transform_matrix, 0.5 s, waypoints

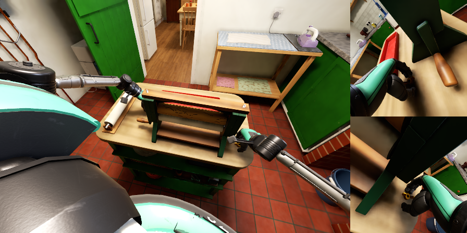R 486 -46 15, 5 2 -100, 95 30 5, 34, tips 15 22 124, 24 70 126, 6 72 125, -10 41 64, -21 39 57. L 449 432 15, 3 -3 -100, -53 85 -4, 36, tips 15 -19 124, 24 -70 125, 6 -70 126, -10 -40 63, -22 -40 56. Base. Head 32 47. Camera 80 42 561, 55 36 -75, 52 -85 -2
right matrix: -0.302 0.952 0.045 0.486 0.953 0.302 0.019 -0.046 0.004 0.049 -0.999 0.015; gripper: 0.034; thumb: 0.015 0.022 0.124; index: 0.024 0.070 0.126; middle: 0.006 0.072 0.125; ring: -0.010 0.041 0.064; little: -0.021 0.039 0.057
left matrix: -0.846 -0.533 0.029 0.449 -0.534 0.845 -0.029 0.432 -0.009 -0.040 -0.999 0.015; gripper: 0.036; thumb: 0.015 -0.019 0.124; index: 0.024 -0.070 0.125; middle: 0.006 -0.070 0.126; ring: -0.010 -0.040 0.063; little: -0.022 -0.040 0.056
base: 0.000 0.000 0.000
head: 0.552 0.826

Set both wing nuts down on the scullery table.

right matrix: -0.302 0.952 0.044 0.485 0.953 0.302 0.016 -0.047 0.002 0.046 -0.999 0.017; gripper: 0.038; thumb: 0.015 0.018 0.125; middle: 0.006 0.071 0.125; ring: -0.010 0.041 0.066; little: -0.021 0.039 0.060
left matrix: -0.846 -0.532 0.028 0.450 -0.533 0.846 -0.030 0.432 -0.008 -0.040 -0.999 0.019; gripper: 0.045; thumb: 0.016 -0.011 0.125; index: 0.024 -0.078 0.125; middle: 0.006 -0.078 0.126; ring: -0.010 -0.041 0.066; little: -0.022 -0.040 0.059
base: 0.000 0.000 0.001
